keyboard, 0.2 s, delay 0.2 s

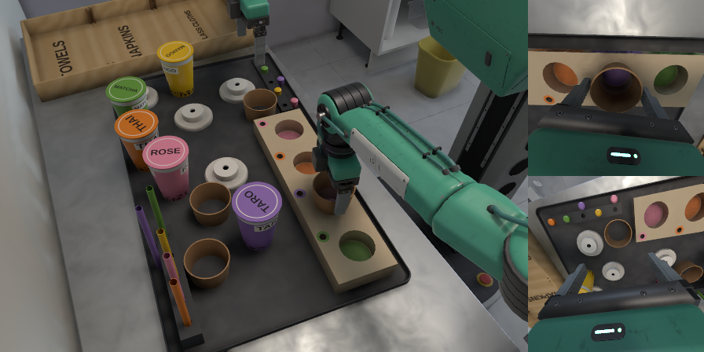R -34 559 857, 0 100 0, 35 0 -94, 110. L 131 684 547, 1 100 0, 20 0 -98, 90. Camera 1516, 0 76 65, 100 1 0

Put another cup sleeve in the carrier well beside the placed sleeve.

L> r4 z10
